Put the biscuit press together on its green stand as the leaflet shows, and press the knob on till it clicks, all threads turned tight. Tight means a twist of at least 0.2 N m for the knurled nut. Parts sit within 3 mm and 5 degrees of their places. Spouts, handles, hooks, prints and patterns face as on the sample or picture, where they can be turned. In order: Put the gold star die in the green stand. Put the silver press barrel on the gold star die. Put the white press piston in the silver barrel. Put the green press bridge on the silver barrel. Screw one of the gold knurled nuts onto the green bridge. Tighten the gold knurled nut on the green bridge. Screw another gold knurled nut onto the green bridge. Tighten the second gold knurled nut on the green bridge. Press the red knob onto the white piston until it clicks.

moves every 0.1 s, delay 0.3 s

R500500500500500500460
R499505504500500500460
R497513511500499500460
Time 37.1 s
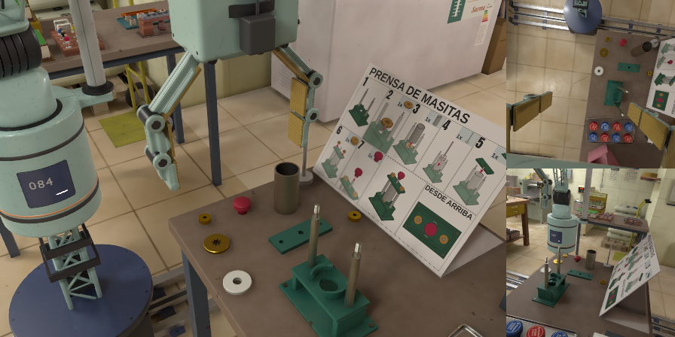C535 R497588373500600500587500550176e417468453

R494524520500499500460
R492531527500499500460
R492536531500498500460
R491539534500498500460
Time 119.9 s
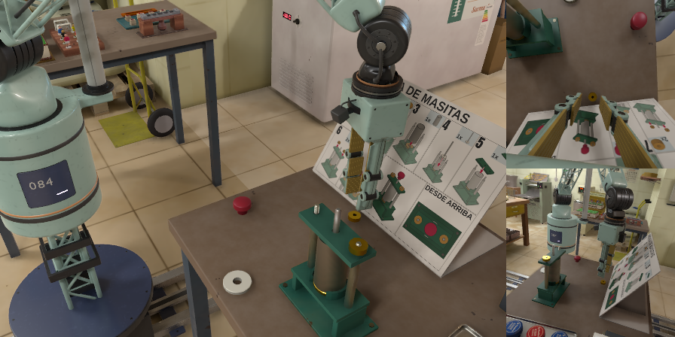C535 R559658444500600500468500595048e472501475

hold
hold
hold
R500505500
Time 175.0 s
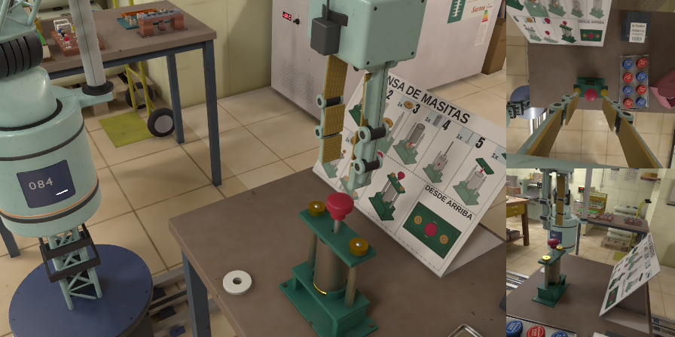C535 R535591385500600500542500409062e441483453

R500498500
hold
hold
hold
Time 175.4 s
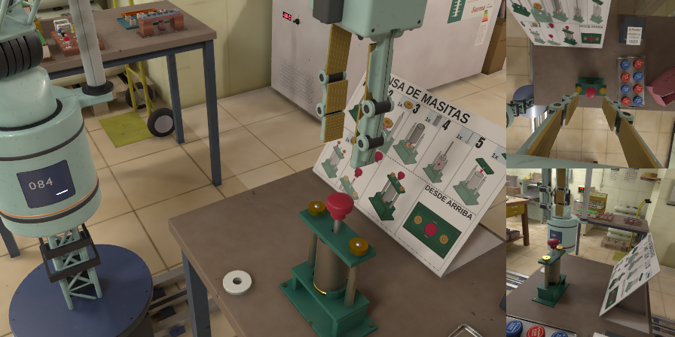C535 R535586385500600500542500409062e441482453

hold
hold
hold
hold
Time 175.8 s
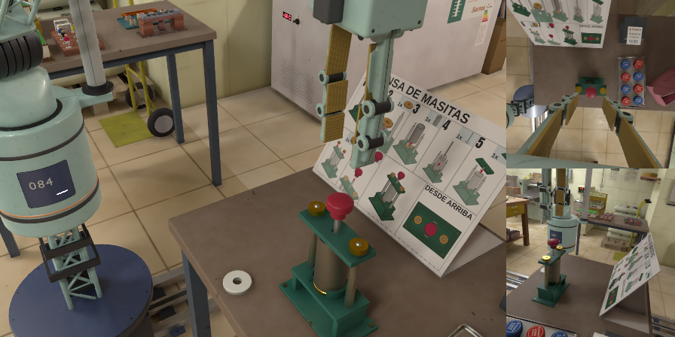C535 R535586385500600500542500409062e441482453

hold
hold
hold
hold
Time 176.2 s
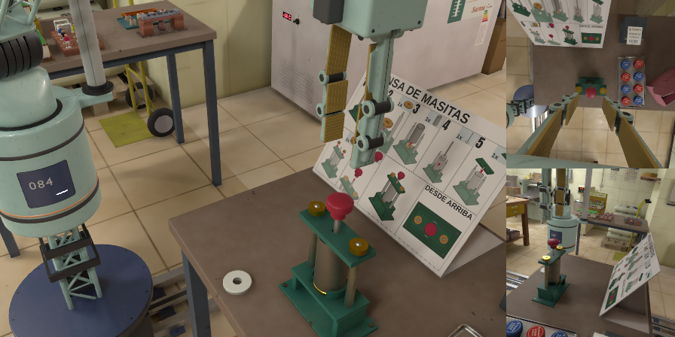C535 R535586385500600500542500409062e441482453

done
